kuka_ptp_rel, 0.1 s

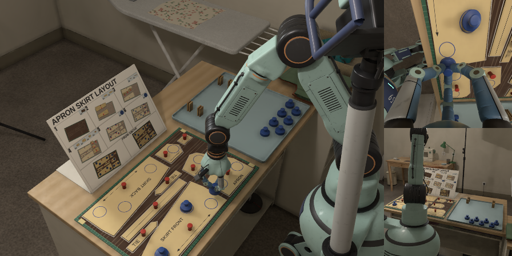R joints -27 21 126 -10 26 68, 321 171 86, -1 -1 -100, 84 -54 0, 11, tips 0 -14 146, 12 6 146, -11 7 146. Torso joints 260. Base. Camera -141 919 1126, 45 -60 -67, -80 -60 0

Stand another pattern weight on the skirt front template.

PTP_REL {A1 -0.63, A2 1.29, A3 -0.56, A4 -0.39, A5 -0.62, A6 0.45}
GRIP(0.6)
